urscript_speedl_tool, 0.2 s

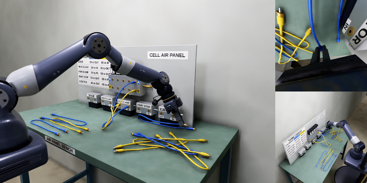R 203 331 893, 45 88 -16, 33 0 94, 12. Base. Camera 390, 0 20 98, 100 1 0

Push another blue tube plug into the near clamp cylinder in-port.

speedl(in_tool([0.120, -0.041, -0.195, -0.18, -0.01, -0.32]), a=5)
rq_move(255)
set_base([0.000, 0.000, 0.00])
